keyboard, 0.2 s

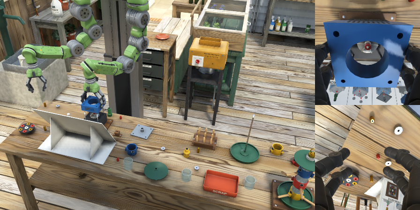R -774 1101 1710, 5 99 -16, 96 0 29, 54, tips 18 -35 146, 18 35 147, -18 35 146, -18 -35 146. L -381 1093 1553, 0 100 0, 96 0 -28, 106, tips 18 61 148, 18 -61 148, -18 -61 148, -18 61 148. Base. Camera 1270, 1 58 81, 100 -1 0

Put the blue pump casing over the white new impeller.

L> f3 s4 i1 x15
